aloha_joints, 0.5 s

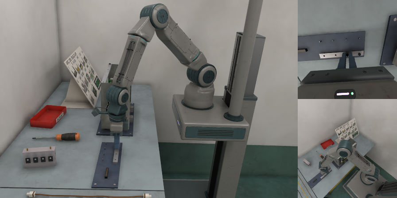R joints -23 41 16 111 -21 31 53, 448 278 31, 0 -1 -100, 0 -100 1, 8. Torso joints 505. Base. Camera 389 1250 639, -6 -92 -38, -100 4 6
[-0.399, 0.720, 0.283, 1.931, -0.370, 0.545, 0.932, 0.08, 0.505, 0.000, 0.000, 0.000]

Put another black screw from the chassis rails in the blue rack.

[-0.400, 0.725, 0.279, 1.931, -0.373, 0.538, 0.933, 0.07, 0.505, 0.000, 0.000, 0.000]
